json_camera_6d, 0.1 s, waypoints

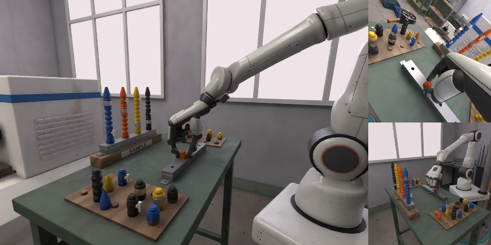R -1 109 644, -1 98 19, -100 -2 5, 6, tips 19 47 176, 23 88 177, 9 62 99, -14 57 88, -30 56 80. Base. Camera 1108, 1 -98 -20
{"arm": {"position": [-0.001, 0.109, 0.644], "rotation": [-0.058, 0.193, -0.979, -0.998, -0.022, 0.055], "gripper": 0.006, "thumb": [0.019, 0.047, 0.176], "index": [0.023, 0.088, 0.177], "middle": [0.009, 0.062, 0.099], "ring": [-0.014, 0.057, 0.088], "little": [-0.030, 0.056, 0.080]}, "base": [0.000, 0.000, 0.000]}

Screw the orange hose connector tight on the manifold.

{"arm": {"position": [0.000, 0.111, 0.644], "rotation": [-0.347, 0.189, -0.919, -0.938, -0.075, 0.339], "gripper": 0.000, "thumb": [0.025, 0.077, 0.165], "index": [0.026, 0.063, 0.168], "middle": [0.009, 0.062, 0.093], "ring": [-0.015, 0.058, 0.082], "little": [-0.030, 0.058, 0.075]}, "base": [0.000, 0.000, 0.000]}
